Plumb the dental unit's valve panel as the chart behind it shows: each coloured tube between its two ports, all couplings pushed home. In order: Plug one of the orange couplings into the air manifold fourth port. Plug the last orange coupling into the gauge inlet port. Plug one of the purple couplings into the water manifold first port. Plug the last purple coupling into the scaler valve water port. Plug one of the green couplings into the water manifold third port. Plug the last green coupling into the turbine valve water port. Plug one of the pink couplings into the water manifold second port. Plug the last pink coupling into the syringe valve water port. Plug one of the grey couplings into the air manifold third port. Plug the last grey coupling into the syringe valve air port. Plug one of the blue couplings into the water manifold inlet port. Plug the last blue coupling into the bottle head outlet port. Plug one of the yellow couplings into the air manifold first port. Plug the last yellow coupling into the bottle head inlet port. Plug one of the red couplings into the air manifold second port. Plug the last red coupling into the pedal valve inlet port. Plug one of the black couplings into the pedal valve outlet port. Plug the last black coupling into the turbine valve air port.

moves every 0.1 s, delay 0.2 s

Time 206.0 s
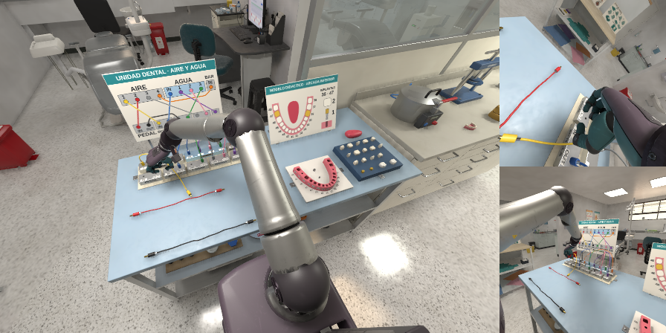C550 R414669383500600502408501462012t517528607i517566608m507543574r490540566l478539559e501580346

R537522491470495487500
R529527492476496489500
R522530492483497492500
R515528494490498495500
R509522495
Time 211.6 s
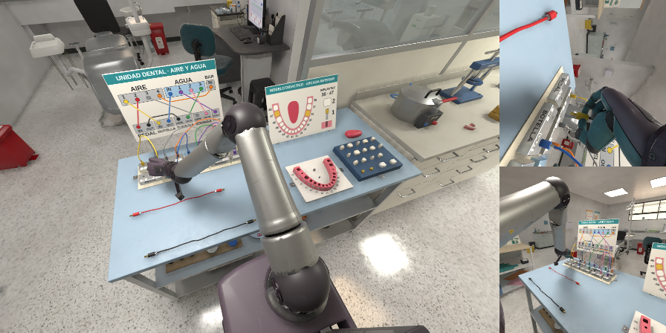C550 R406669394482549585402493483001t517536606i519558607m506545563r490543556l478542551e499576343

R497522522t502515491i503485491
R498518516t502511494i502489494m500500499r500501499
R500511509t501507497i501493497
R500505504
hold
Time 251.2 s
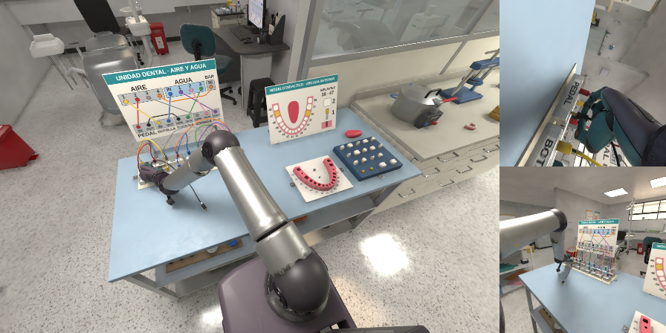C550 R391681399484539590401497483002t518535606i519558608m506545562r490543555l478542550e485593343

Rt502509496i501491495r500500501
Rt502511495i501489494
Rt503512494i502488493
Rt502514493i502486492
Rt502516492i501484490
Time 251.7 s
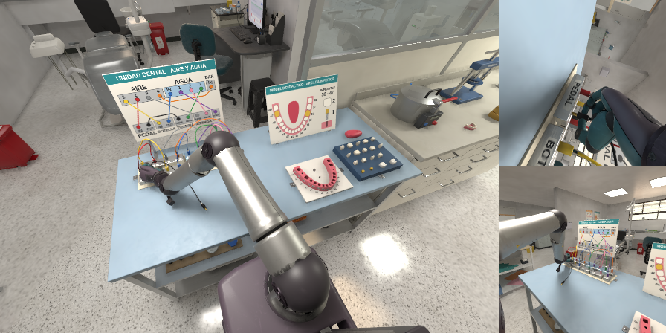C550 R391681399484539591401497483001t518535606i521558608m506545562r490543556l478542551e485594343

Rt502517491i497482487
hold
Rt504513493i502486491r499500499
Rt503508496i501491494
Rt503507497i501492495
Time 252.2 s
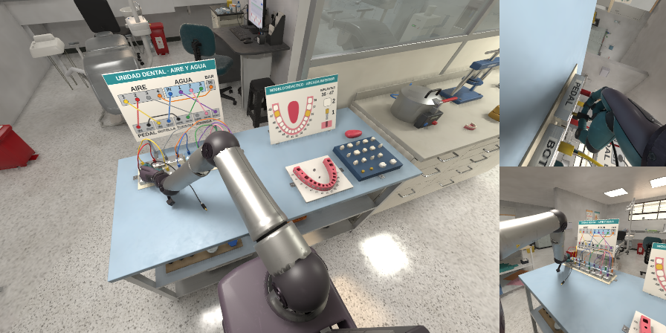C550 R391682399484539590401497483001t518536606i519558608m506545562r490543556l478542551e485594343

Rt503509496i502491495
Rt502508497i501493496
Rt502510496i502491495
R501501500t503515493i503486492m500500501r500500501l500500501
R503505500t504522487i505480486
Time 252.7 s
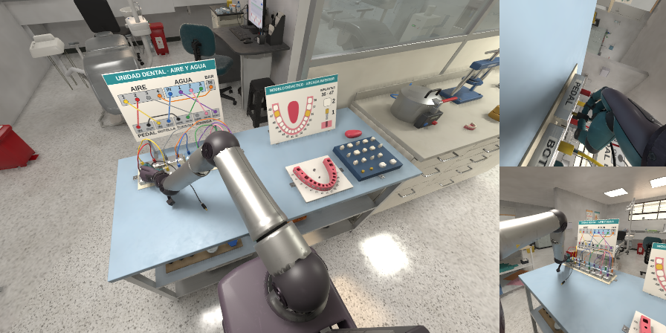C550 R391682399484539590401497483002t518535606i518558607m506545562r489543555l478542550e485594343

R504509500t504525484i505478483
R505512500t505527482i506476481
R505514500r500500499
R505514501t505525483
R505515500
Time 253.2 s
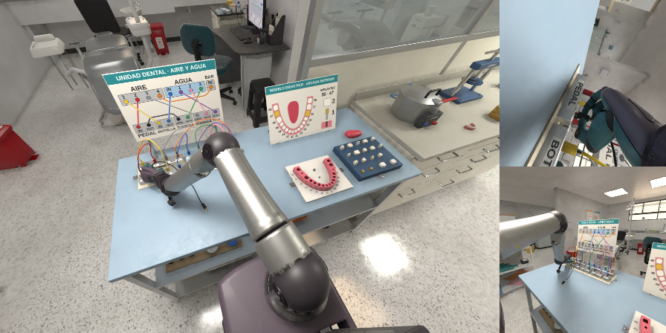C550 R391683400484539591401497483000t518537605i518558607m506545563r489543556l478542551e485596344

R505515499
R505514498t504525483
R505511497
R504507497
R503503498
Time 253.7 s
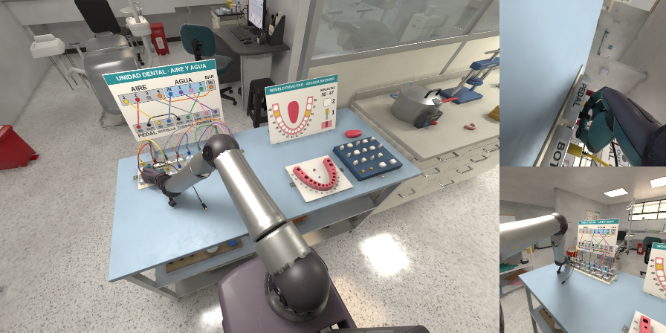C550 R391685400484539591401496484000t516538604i518559607m506545563r490543556l478542551e485597345

R501500498
R502500499500500499500
R502500499
hold
hold
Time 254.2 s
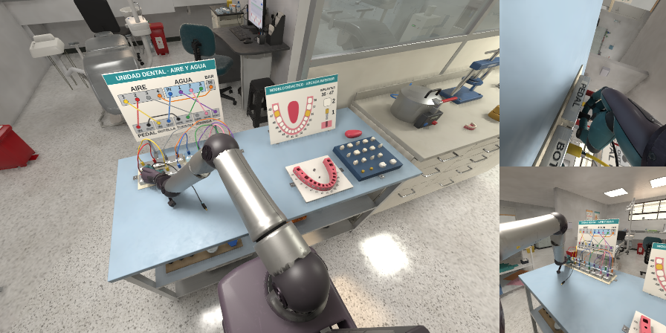C550 R391685399484539591401497484000t516538605i518559607m506545563r490543556l478542551e484596344

Rt504520487i505478486
Rt502508496i502491496
Rt500499500i500501500
Rt500497501i500502500
Rt500495500i499504499
Rt500493502i499505499m500499504r500499502l500500501
Rt501495501m500498507r500498506l501497503
Rm500498508r500499504l501497504
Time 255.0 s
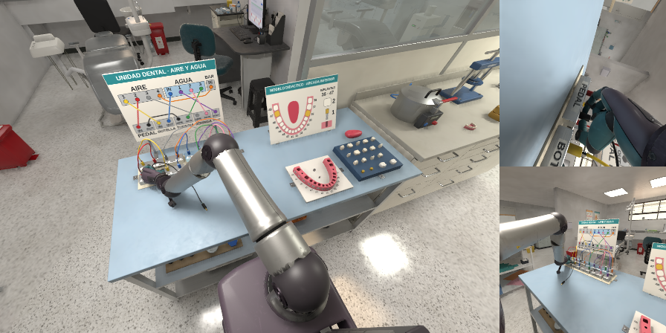C550 R392685399484539591401497484007t516532606i518564608m506545564r490543556l478542551e484596344

R501498498i500500501m500500506r500499503l501498505
R502495494i500499500m500500504r501498504e502498501
R503491487i500499500l501500503
R506483478m500500502r500499503
R509475469499500500500l500500502
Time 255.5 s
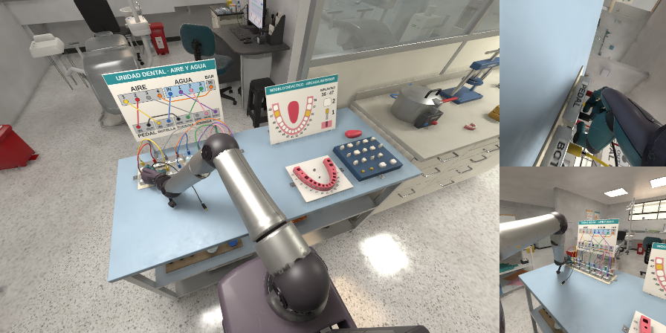C550 R392684397484539591401497484010t517529606i517565608m506543573r491539564l479539558e485595344

R516467464491498496500r500501501
R524463463481496492500r500501501
R533464467471493487500r500501501
R540470470465492484500t500498500i500501500
R546476474461491483500
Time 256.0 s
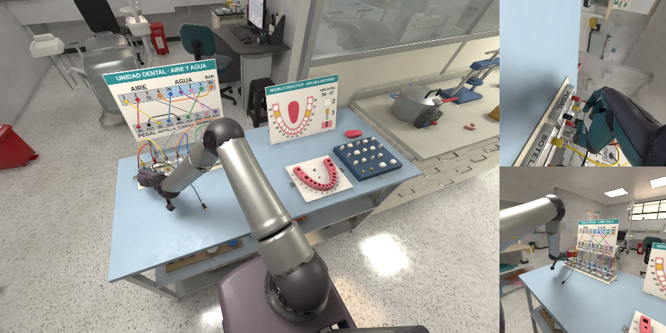C550 R399673384484554582402501480010t517529606i517565608m506543574r490540566l478539559e492575339

R550482477460490483500i500501500
R553487480459490483500e524473488
R555491482459490482500e516486495
R555495483459491482500e509499503
R555500484459491482500e506512513
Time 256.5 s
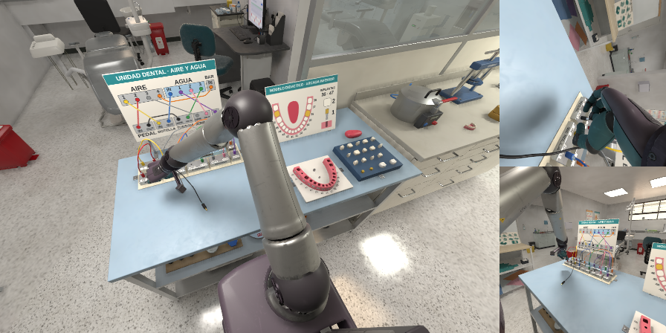C550 R418668373493591540407509463013t517527606i517566608m506543574r490540566l478539560e504558333

R555507485460491482500
R553512486461491483500
R547517487464491484500
R540522489468492486500
R532527490474494489500
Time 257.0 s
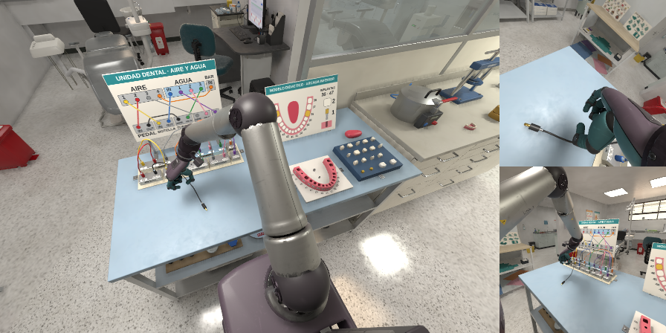C550 R440671364514598487415505447013t517527606i517566608m506543574r490540566l478539560e506567340

R525530491481496491500
R518529493489497494500
R511524495
R505516497
R503508498499500500500
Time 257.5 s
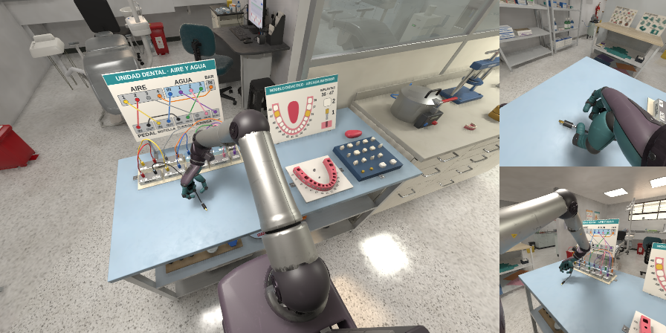C550 R450682360527589464419501441013t517527606i517566608m506543574r490540566l478539560e503582348

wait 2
R501499500
hold
R502502498t500501500i500499500
R504509494t500505498i500496498m500500498r500500499l501500499
R507516490501500501500t500502499i500498499m499500500r499500500l501500500
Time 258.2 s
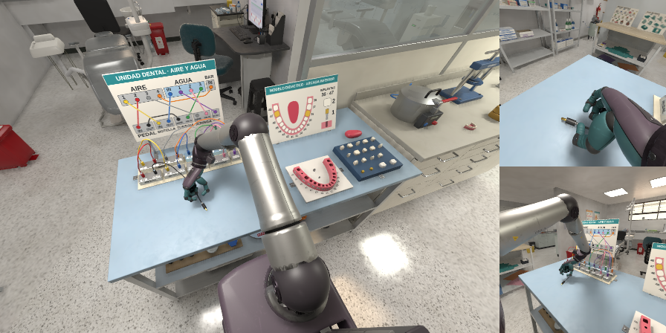C550 R450684360527589463419500441013t517527606i517566608m506543574r490540566l478539560e503584349

R509521489t500505498i501495498m500500498r500500498l500500499
R509522489t500499501i500500501m500500501r500500501l500500501
R507521491t500503499i500496499m500500499r500500499l500500499
R505518493t500499501i500500501m500500501r500500501l500500501
R503514496t501504499i501496499m500500499r500500499l500501499
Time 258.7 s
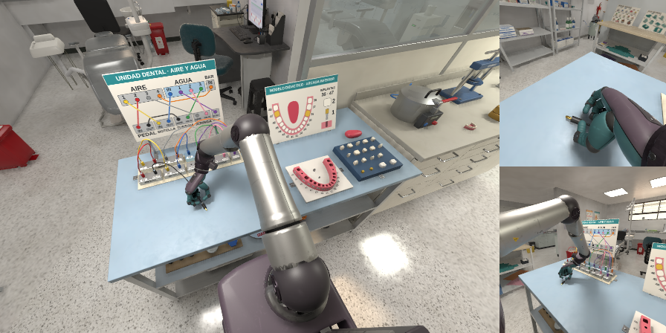C550 R452691356526589464419500441007t517531605i518563607m506543573r490540565l479539559e504586350

R503510498t500499501i500501501m500500501r500500501l500500501
R502506499t500499501
hold
R501501499t500503501i500497501
Ri500496501
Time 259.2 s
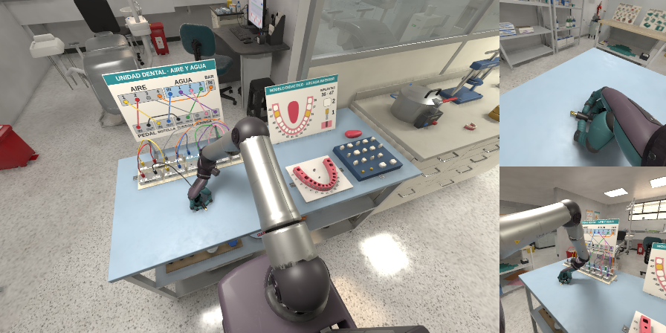C550 R453696355526589464419500441004t518533605i518561607m506543573r490540566l478539560e504588351

hold
Rt500501499i500499499
Rt500505497i501495497m500500498r500500498l501501498
Rt500510495i501491495m500500497r500500497
Ri502490495m500500497l501501497
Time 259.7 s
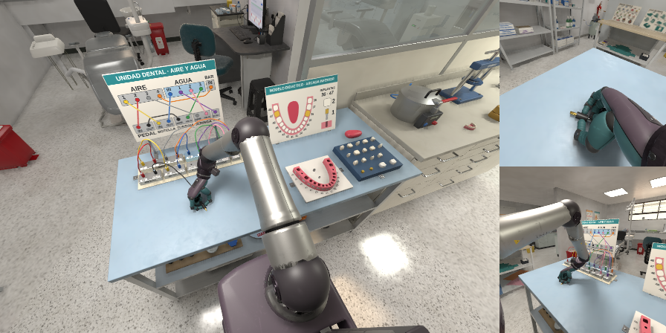C550 R453696355526589464419500441002t518534606i518559607m506543574r490540566l478539560e504588351

Ri502491496m500500497r500500497
Rt501509496m500500497r500500497l501500498
Rm500500497r500500497l500500498
Rm500500497r500500497l500500498
hold
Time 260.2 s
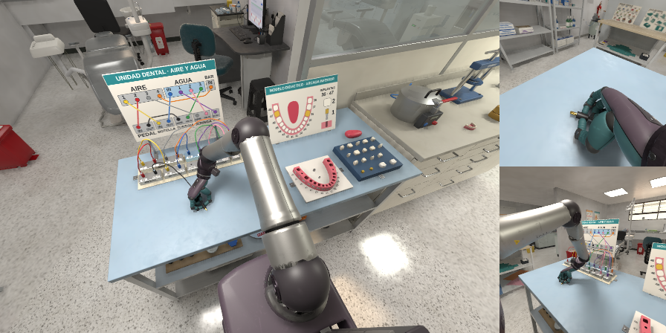C550 R453696355526589464419500441000t518536605i519558606m506543569r490540561l479540556e504588351

Rm500500497r500501497l500501498
R501497499t501513493i502487493l500501498
R501489500t501516491i502485491m500501498l500501498
R500478502503501499500t502517491i503484491r500501499l500501498
R497466506508502499500t501513494i502487494m500501498r500501499e498466485
R494461510517503497500t501508496i501491496m500501498r500501498l500501498e495452476
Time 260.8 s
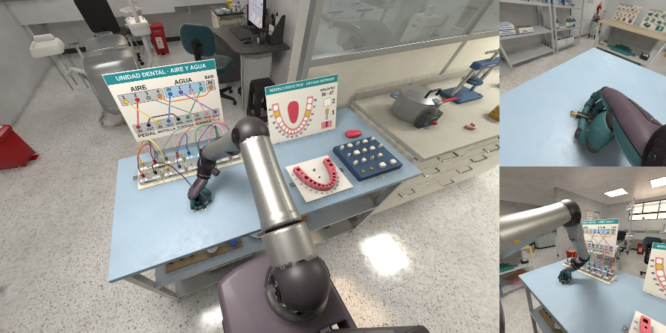C550 R453696355526589464419500441000t518536605i518558606m506543564r490541558l478541552e504588350

R491460515527504496500t501507497i499493497r499501499
R488464521536504495500t503509495i496492495r499501499
R485468527542502497500t503512494i500490494
R482472532544501500500t502513493i501488493r500501500l500500501
R480476537545499505500t502515492i502487492m500500501
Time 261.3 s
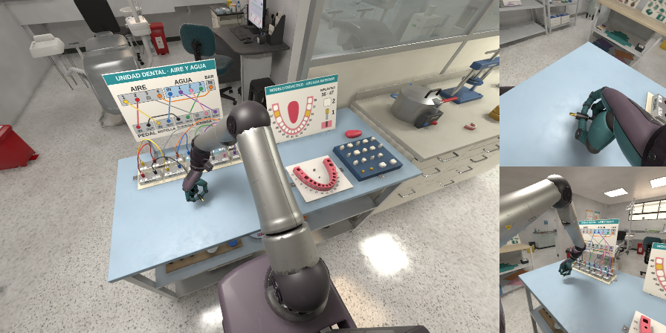C550 R451682361529595487417518447001t517535606i520558607m506545562r490542556l478542550e503569340

R479481539544497510500t502517491i503485491
R480486541543496516500t502517490i503484490
R481490541540496522500
R483494541537497527500t503517490
R485498540534499530500
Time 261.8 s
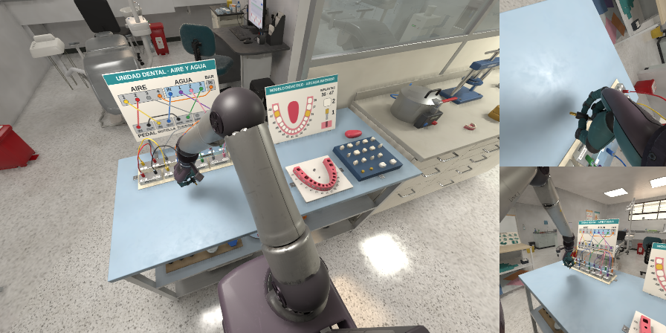C550 R441672380520585550414539468000t517536605i519558607m506545563r490543556l478542551e500553325

R488501539532501532500
R489504537529502533500
R491506535525503532500
R492510534519503527500
R494514534512503518500e518559533
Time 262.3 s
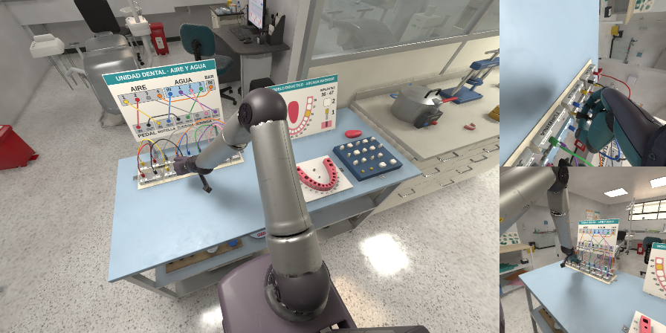C550 R433671398490555583403513480000t518536605i519558607m506545563r490543556l478542551e515568344

R495518532507502510500e509547523
R496518526t503515491i503485491
R498514518t502511494i501489494m500500499l501500499
R500508509t501507497i501493497r500501499
R501503503r500500499
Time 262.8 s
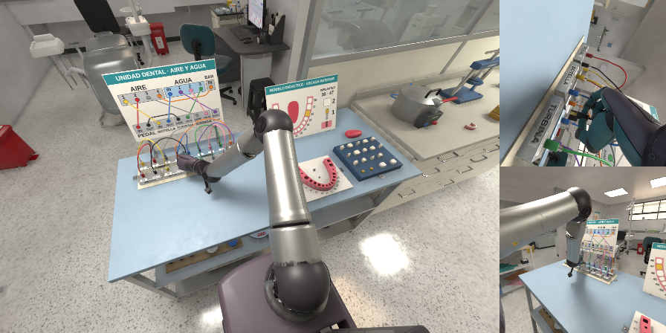C550 R430677411484540590401495484001t518536605i518558607m506545563r490543556l478542551e519586353

hold
Rl500500501
hold
hold
R501501499500499499500
R501502500501499498500
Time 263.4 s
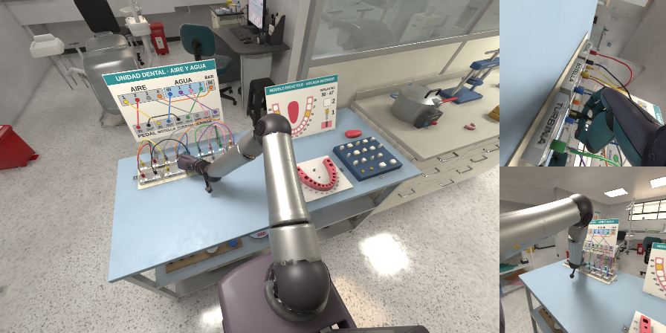C550 R430678413483540590401495484001t518535606i518558608m506545562r490543555l478542551e519588354

R501505500
R500508499
R501508499500500499500
R501507499
hold
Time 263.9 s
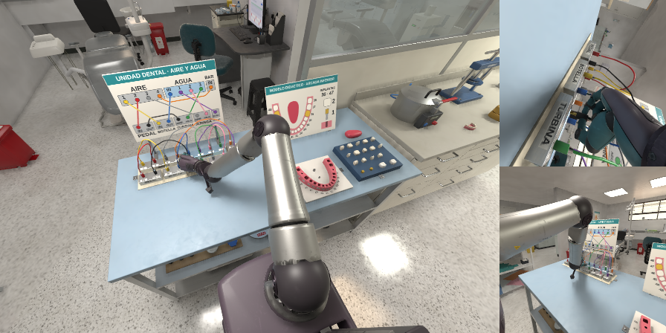C550 R430681413483539590401497483001t518535606i518558608m506545562r490543555l478542551e518589354

hold
hold
R502504500t502509496i502492495m500500501r500500501
R503508500t502513493i503487492l501499500
R504511500t503519488i504482487
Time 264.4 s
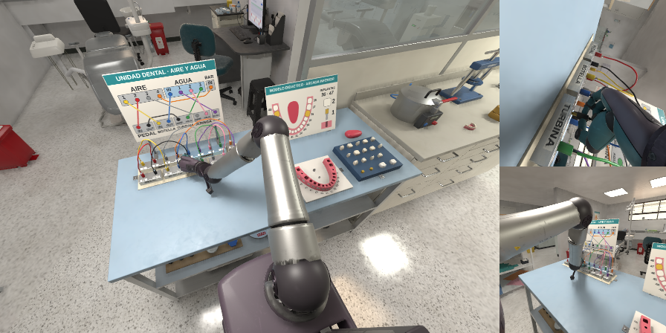C550 R430682413484539590401497483001t517535606i518558608m506545562r490543555l478542551e518590354

R505513501t504522487i505480486
R505513502t504524485i505478484
R505514501t505525483i506476482
R505514499
hold
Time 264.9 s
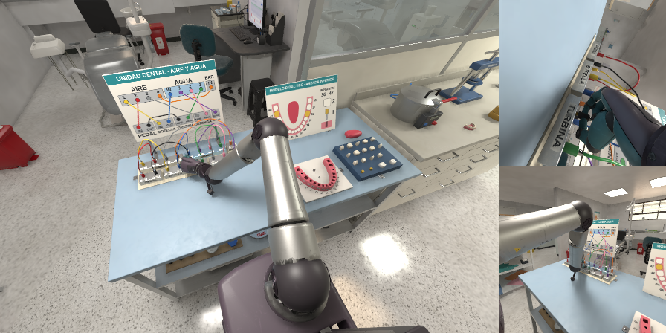C550 R431684414483539591401496483000t516537604i518559607m506545563r490543556l478542551e518592356

R505509497
R504508497
R503504497
R501500498
hold
R501500499
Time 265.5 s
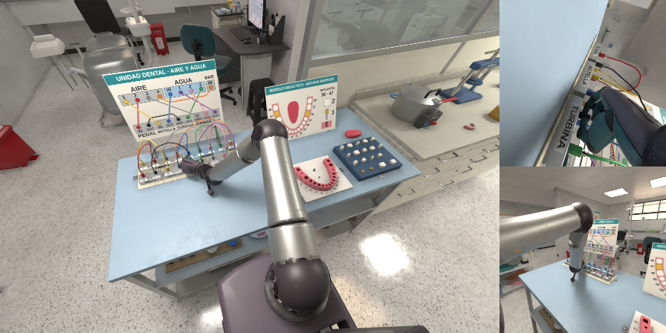C550 R431685413483539590401496484000t516538604i518559607m506545563r490543556l478542551e518593355

hold
hold
R501499499
hold
hold
hold
R501499499
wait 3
Rt504523483i506476483
Rt502512493i503487493
Rt500499500i500499500
Rt500498500i500502500
Rt500496501i499504499
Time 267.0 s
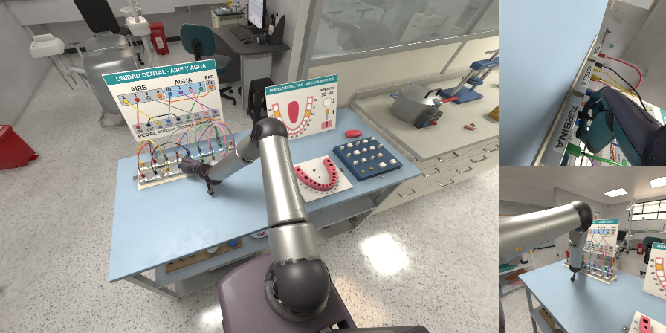C550 R431685413484540590401497483001t517536605i518559607m506545563r490543556l478542551e517592355

Rt500494501i499505500m500499503r500499502l500499501
Rt501493501i500505500m500500506r500497504l500499503
Rt501496501i500502501m500500506r500498506l501497504
Rt501499500m500500506r500500504l501499505
R501498496m500499505r500500503
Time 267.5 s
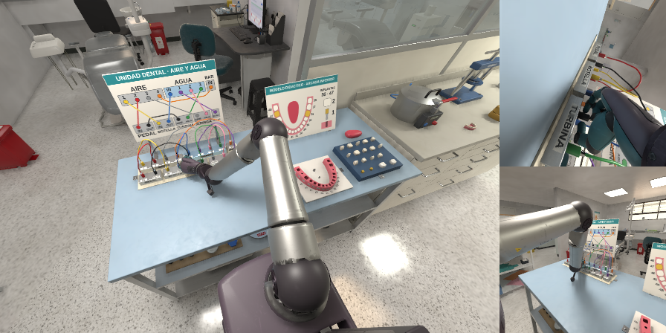C550 R431685413484540590401497483011t517528606i518565607m506545568r490540560l478540554e517592355

R503496490m500499504r500500502l500500502
R505490481r500500502l500500502
R507484472r500500502
R509477461m500500501r500500502l500500502
R512473451t500499501i500501500e504466487
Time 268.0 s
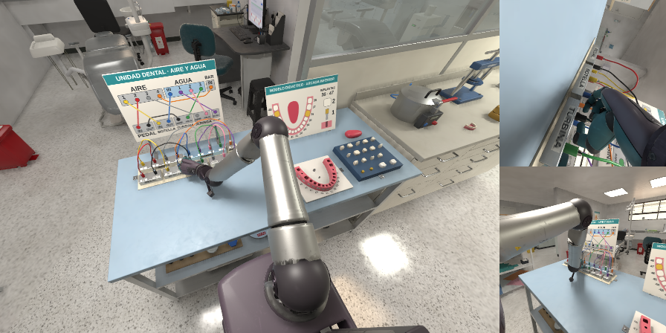C550 R432682408483539590401497483010t518529606i518565608m506543574r490541564l479539558e518588353

R516471443t499490501i499509500e506464485
R520472440e508465484
R523475442t499493500e507467484
R524479447e507473486
R523483455t500500499
